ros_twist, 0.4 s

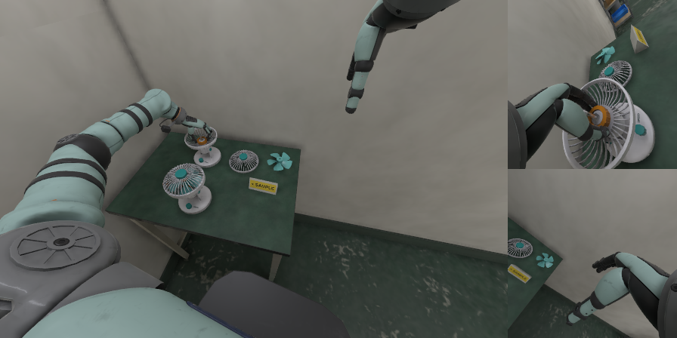R 405 -3 467, 0 0 -100, 100 0 0, 81, tips 13 -10 103, 18 89 104, 3 90 105. L 553 461 113, 0 0 -100, -64 77 0, 38, tips 13 -12 105, 18 -63 105, 3 -63 105. Base. Camera 117 33 594, 58 26 -77, 37 -93 -4

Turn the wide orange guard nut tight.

right_twist: {linear: {x: -0.001, y: 0.000, z: 0.000}, angular: {x: 0.00, y: 0.00, z: 0.00}}
right_gripper: {position: 0.081}
right_thumb: {thumb_x: 0.000, thumb_y: 0.000, thumb_z: 0.000}
right_index: {index_x: 0.000, index_y: 0.000, index_z: 0.000}
right_middle: {middle_x: 0.000, middle_y: 0.000, middle_z: 0.000}
left_twist: {linear: {x: 0.001, y: 0.002, z: 0.000}, angular: {x: 0.02, y: 0.01, z: 1.72}}
left_gripper: {position: 0.045}
left_thumb: {thumb_x: 0.000, thumb_y: 0.009, thumb_z: 0.000}
left_index: {index_x: 0.000, index_y: -0.008, index_z: 0.000}
left_middle: {middle_x: 0.000, middle_y: -0.007, middle_z: 0.000}
cmd_vel: {linear: {x: 0.000, y: 0.000}, angular: {z: 0.000}}
